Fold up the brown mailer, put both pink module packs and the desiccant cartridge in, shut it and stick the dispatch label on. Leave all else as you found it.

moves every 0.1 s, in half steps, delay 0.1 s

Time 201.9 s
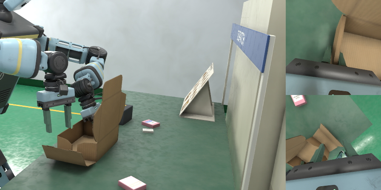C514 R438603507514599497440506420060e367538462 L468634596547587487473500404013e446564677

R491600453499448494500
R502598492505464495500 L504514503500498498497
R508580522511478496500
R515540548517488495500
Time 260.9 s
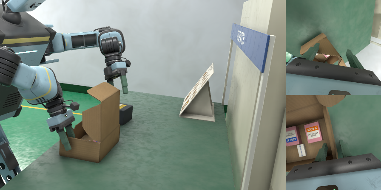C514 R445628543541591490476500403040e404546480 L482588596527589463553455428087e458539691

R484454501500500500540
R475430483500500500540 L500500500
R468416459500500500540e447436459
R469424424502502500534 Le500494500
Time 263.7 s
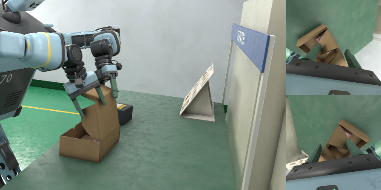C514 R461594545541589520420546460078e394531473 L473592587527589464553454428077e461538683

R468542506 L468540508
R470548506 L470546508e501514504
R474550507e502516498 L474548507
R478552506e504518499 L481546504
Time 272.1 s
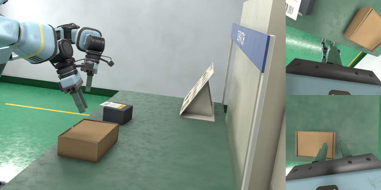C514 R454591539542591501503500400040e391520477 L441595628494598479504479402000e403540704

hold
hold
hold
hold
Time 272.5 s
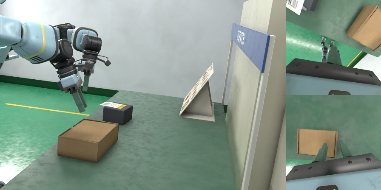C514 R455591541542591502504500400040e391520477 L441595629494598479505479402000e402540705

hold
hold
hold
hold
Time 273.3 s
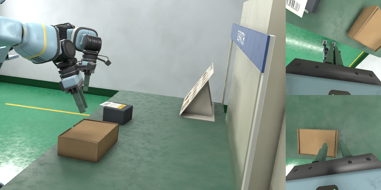C514 R456593541533594505499505400026e393522478 L442596633498599483499483401017e401541706

R525516507531526557500 L524516560533552460500
R521514506529524549500 L523514556540562453500
R519514506519516535500 L521512549541564449500e475496523
R512508502511508518500 L517510544541564447500e470502527
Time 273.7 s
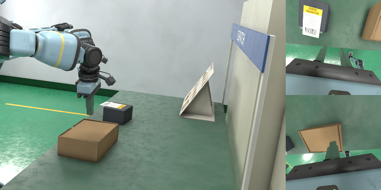C514 R461596542500598521478520404000e400532484 L448599645529596505457518411040e396540710

L516510542541564447500e463514533
L516508542541562449500e453522539
L514508542539564449500e435532548
R500502500 L512508541539562449500e419540555
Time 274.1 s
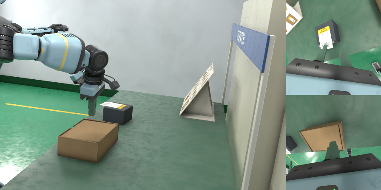C514 R461596542498597522477521405000e400533485 L451602655567574509439561450040e385545719

L508506540537562448500e404544552
L504504542537558450500e390540551
L499502545534554452500e383532541
L493500545528544461500
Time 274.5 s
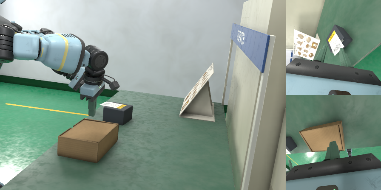C514 R461596542498597522477521405000e400533485 L452602664589544490456590496040e363553730

L489502545520530473500
L492500531511516486500
L497500514
hold
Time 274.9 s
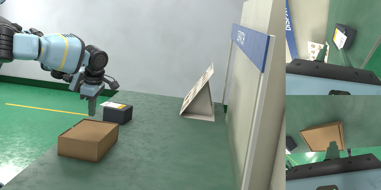C514 R461596542498597522477521405000e400533485 L450603670592534481468594512040e351553732

L502500500
hold
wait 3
L502500500500502500500
hold
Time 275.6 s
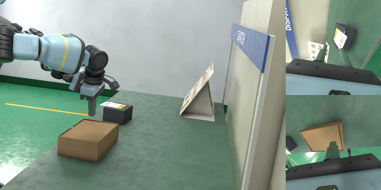C514 R461596542498598522477521405000e400533485 L450603670592534481468594511040e351553732

hold
L508520500
L517542497
L526558495500502500500
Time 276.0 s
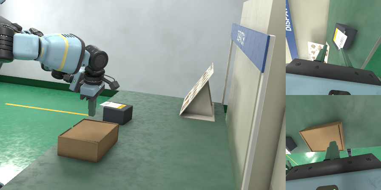C514 R461596542498598522477521405000e400533485 L451606670592534481468594511040e355554731

L530564494500504500500
L535548491
L537526487
L537512487
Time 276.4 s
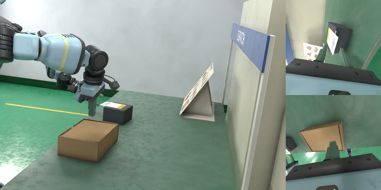C514 R461596542498598522477521405000e400533485 L458617669592534479468594512040e366557728

L531506488500500500460
L518502493
hold
L500500500
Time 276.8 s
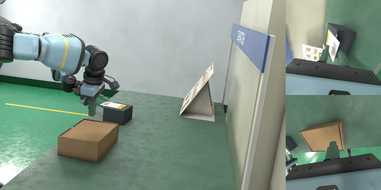C514 R461596542498598522477521405000e400533485 L464618667592534479468594512013e371558727

hold
hold
hold
L498506500
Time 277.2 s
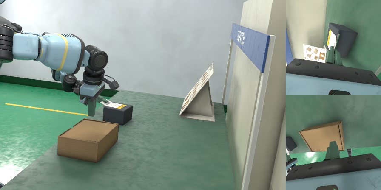C514 R461596542498597522477521405000e400533485 L464617667592532479469595511000e371558727

L498502500
L498498500
L498494500
L494474501
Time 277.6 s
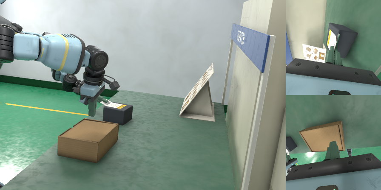C514 R461596542498598522477521405000e400533485 L464616667592534479468594512000e370557727

L487452505499500496500
L467430514493500484500
L449420512491500476500
L456436466492500478500
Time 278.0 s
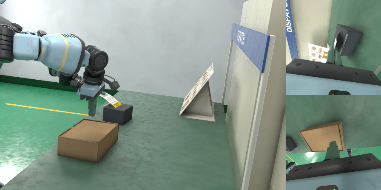C514 R461596542498597522477521405000e400533485 L457603669595523478478597508000e358555731

L475462411495500487500e552504486
L490482380497498493500e607512465
L494490370500496498500e632520443
L490496367500496500500e638528426
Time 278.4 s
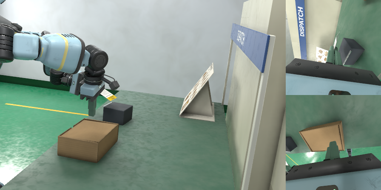C514 R462597542498598522477521405000e400533485 L453597646596517479484599506000e377557724

L490494369500494498500e638532404
L492494372500494498500e628536383
L492494370498494498500e614538370
L492496368498494498500e596540358
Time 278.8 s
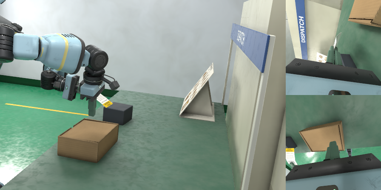C514 R461596542498598522477521405000e400533485 L451596617597516483485599505000e405565700

L490498367500494498500e577540350
L490504369500494498500e555540350
L490512371498494498500e536542352
L489516373498496498500e518536361
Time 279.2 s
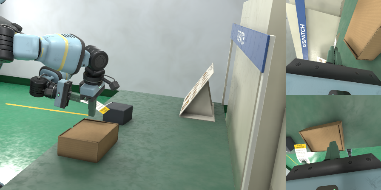C514 R461596542498598522477521405000e400533485 L450597589598514488486599504000e418574667

L490520380e504534372
L493516405e497522403
L493516435500500500500e495516436
L496506469
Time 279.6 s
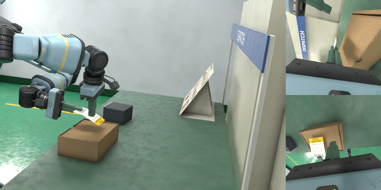C514 R461596542498598522477521405000e400533485 L448601568598514489486599504000e418579645

L500502492
hold
hold
hold
